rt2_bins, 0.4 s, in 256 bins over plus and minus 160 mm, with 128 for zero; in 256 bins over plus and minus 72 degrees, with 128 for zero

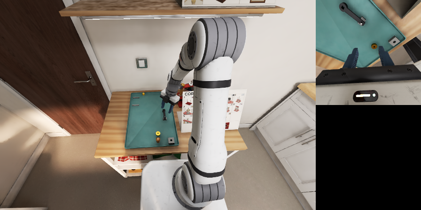R 478 73 1034, -17 17 -97, -70 -72 0, 50. Base. Head -2 50. Camera 1 147 1638, 65 -2 -76, -4 -100 0

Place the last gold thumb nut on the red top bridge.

0 93 150 86 131 132 156 138 128 128 128 128 128
